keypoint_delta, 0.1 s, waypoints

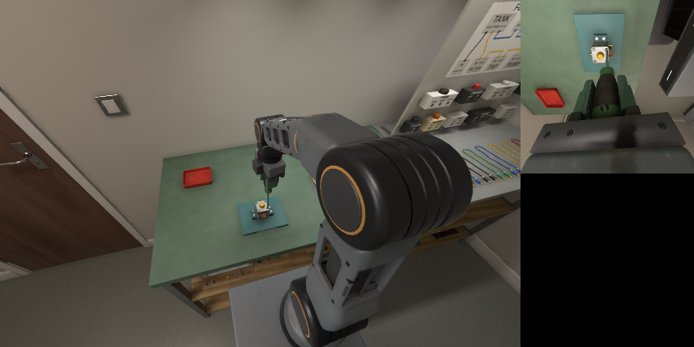R 27 477 415, 0 100 -1, 41 -1 -91, 31. Base. Head -15 47. Camera 714, 0 73 68, 100 0 0

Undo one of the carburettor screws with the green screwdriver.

R498500500525499498475500506 B500500500 E502499
